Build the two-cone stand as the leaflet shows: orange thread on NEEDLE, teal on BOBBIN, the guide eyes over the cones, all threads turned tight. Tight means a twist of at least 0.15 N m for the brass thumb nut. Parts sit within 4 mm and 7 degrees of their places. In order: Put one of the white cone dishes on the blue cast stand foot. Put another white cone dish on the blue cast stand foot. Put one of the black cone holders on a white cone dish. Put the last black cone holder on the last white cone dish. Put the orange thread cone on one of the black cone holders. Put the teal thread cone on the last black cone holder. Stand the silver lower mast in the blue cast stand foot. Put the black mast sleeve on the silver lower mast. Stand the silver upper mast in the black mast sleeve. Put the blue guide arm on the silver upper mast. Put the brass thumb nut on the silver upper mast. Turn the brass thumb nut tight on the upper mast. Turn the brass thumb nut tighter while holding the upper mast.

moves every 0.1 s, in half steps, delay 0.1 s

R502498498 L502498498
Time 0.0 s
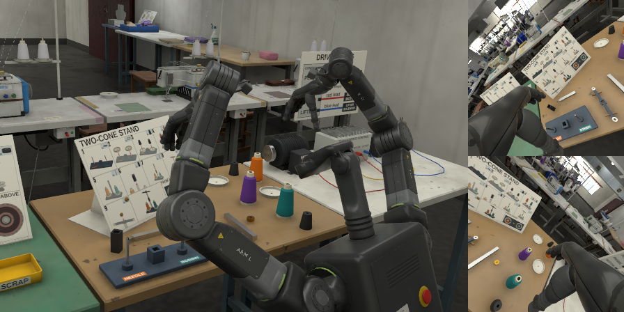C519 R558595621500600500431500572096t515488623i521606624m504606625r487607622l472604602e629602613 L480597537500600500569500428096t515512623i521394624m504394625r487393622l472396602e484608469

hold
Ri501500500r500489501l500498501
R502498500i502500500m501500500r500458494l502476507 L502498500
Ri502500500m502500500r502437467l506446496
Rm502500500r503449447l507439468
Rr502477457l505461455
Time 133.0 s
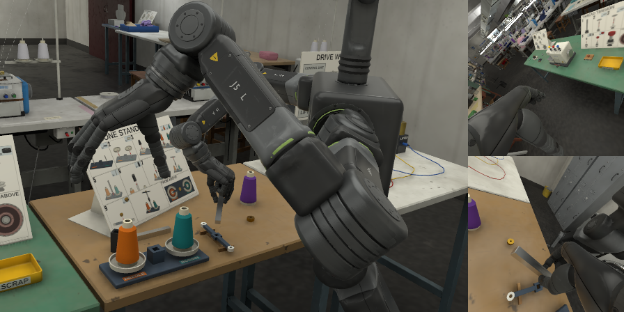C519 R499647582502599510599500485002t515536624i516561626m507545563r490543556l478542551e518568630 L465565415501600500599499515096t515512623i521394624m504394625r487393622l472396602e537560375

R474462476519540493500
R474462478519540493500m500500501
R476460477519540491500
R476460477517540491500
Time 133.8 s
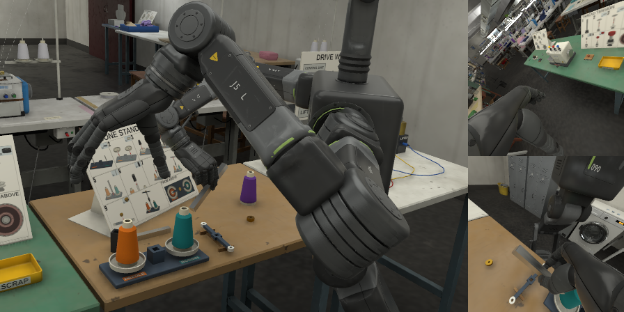C519 R490632573522593528578500438003t515536625i515562626m507545564r490543557l478542552e509562622 L465565415501600501599499515096t515512623i521394624m504394625r487393622l472396602e538560375

R477460479514540484500
R477462481512540484500
R477462481512538484500
R479462481510538484500
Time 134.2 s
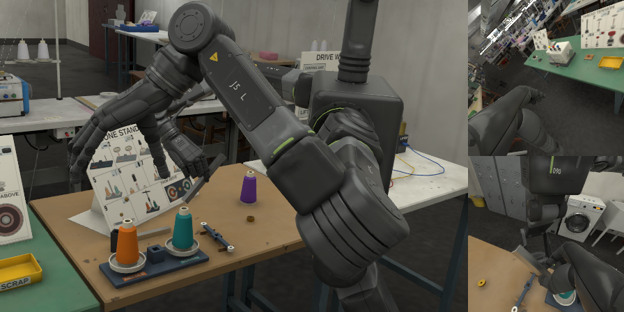C519 R486625569539588528560500420003t515536625i515562626m507545564r490543557l478542552e506560619 L465565415501600501599499515096t515512623i521394624m504394625r487393622l472396602e538560375

R479462481510540482500
R477464481507540481500
R475466479507540481500
R472468478505540481500
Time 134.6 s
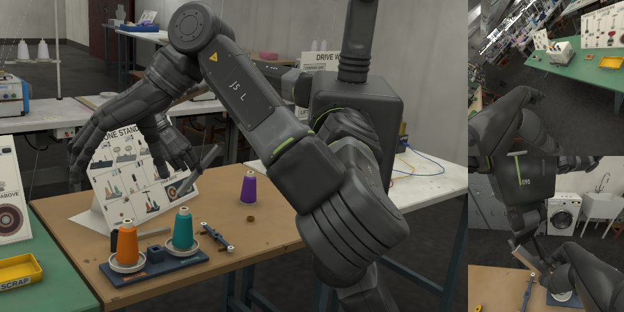C519 R483618565555581522537500407003t515536625i515562626m507545564r490543557l478542552e505559617 L465565415501600501599499515096t515512623i521394624m504394625r487393622l472396602e538560375

R472472476505540481500
R472476476503540479500
R472484472501540480500
R469492470499540480500
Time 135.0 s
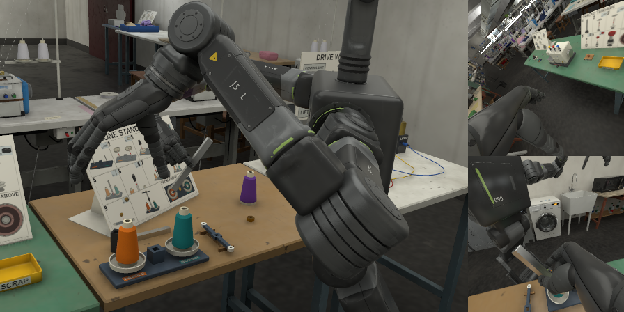C519 R478612560569572509512500401003t515536625i515562626m507545564r490543557l478542552e503559615 L465565415501600501599499515096t515512623i521394624m504394625r487393622l472396602e538560375

R467504470499540480500
R468512472497540480500
R470522472495540481500
R474530474495540481500e500528500
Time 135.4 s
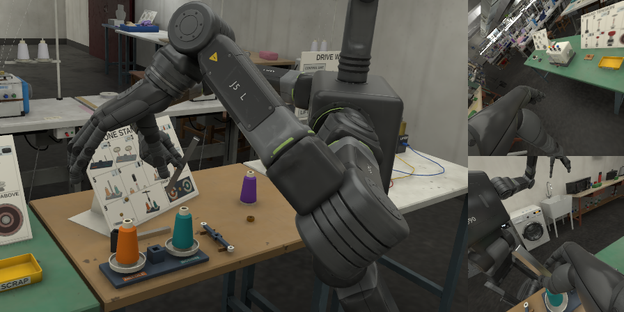C519 R472612553578562489486500401003t515536625i515562626m507545564r490543557l478542552e502563614 L465565415501600501599499515096t515512623i521394624m504394625r487393622l472396602e538560375

R476536475493540481500i502490497m500500501e505528503
R477540479493540483500e507534507
R479542481491540483500t501508498
R481548483491540483500i501491497
